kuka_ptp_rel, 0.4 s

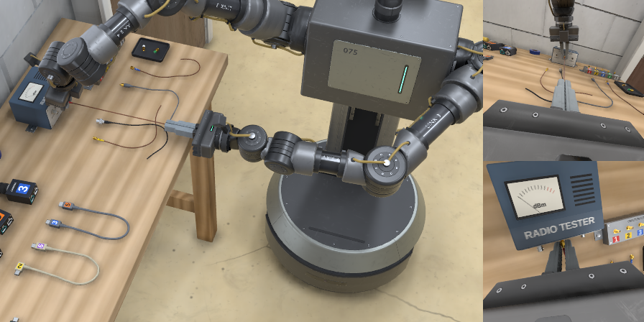R joints -38 143 -12 66 -68 47 -4, 417 -715 49, -24 -24 -94, -97 0 25, 8. L joints 76 -24 -88 70 -2 -5 -105, 414 -438 46, 3 -100 -1, -100 -3 0, 0. Torso joints 521. Camera 1408 41 1358, -58 -17 -80, -29 96 0

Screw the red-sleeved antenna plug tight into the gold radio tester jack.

R: PTP_REL {A1 30.91, A2 -16.37, A3 1.29, A4 21.69, A5 6.90, A6 -25.18, A7 14.13}
R: GRIP(5.0)
L: PTP_REL {A1 -0.09, A2 0.09, A3 0.00, A4 -0.24, A5 0.03, A6 0.34, A7 0.03}
L: GRIP(3.2)
